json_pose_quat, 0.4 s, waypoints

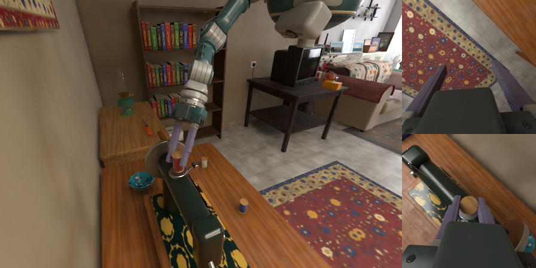R 509 -272 291, 59 -5 -80, -9 -100 0, 28. L 397 295 406, 0 0 -100, 0 -100 0, 80. Camera 849 -85 577, -82 -30 -48, -34 94 0
{"right": {"position": [0.509, -0.272, 0.291], "rotation": [0.014, 0.948, -0.045, 0.314], "gripper": 0.028}, "left": {"position": [0.397, 0.295, 0.406], "rotation": [0.000, -1.000, 0.000, 0.000], "gripper": 0.080}}

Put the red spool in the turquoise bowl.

{"right": {"position": [0.508, -0.273, 0.321], "gripper": 0.001}}
